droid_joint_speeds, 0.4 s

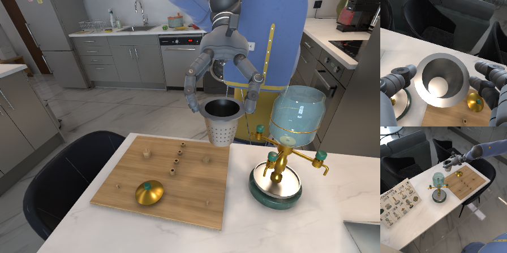R joints 129 25 -114 107 -54 -13 -122, 905 10 1138, 72 20 -67, 36 -93 11, 98, tips 0 -59 176, 15 65 178, -15 58 178. Torso joints 546. Base. Camera 1258 102 1343, -72 -36 -59, -40 92 -7

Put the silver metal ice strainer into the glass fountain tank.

[0.18, -0.14, 0.16, -0.11, -0.07, 0.29, -0.01, 0.46, 0.000, 0.000, 0.000, 0.000, 0.000, 0.000, 0.000, 0.000, 0.000, -0.003, 0.000, 0.000, 0.000]
